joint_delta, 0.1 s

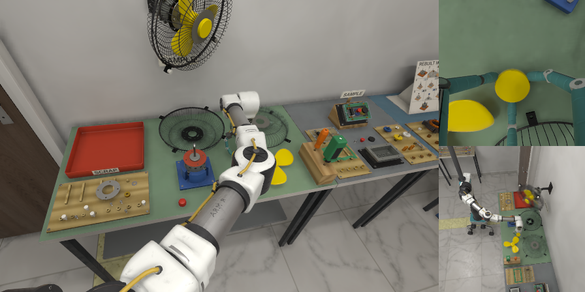R joints 81 43 -88 48 87 -80 0, 693 -507 821, 0 1 -100, 100 9 0, 50, tips 0 -30 199, 28 17 200, -27 16 199. Torso joints 348. Base. Camera 9 -314 1601, 69 -10 -72, -9 -99 6

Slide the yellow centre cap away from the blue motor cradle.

R497488500477498506489486t500513497i482489495m517489495 B500500500
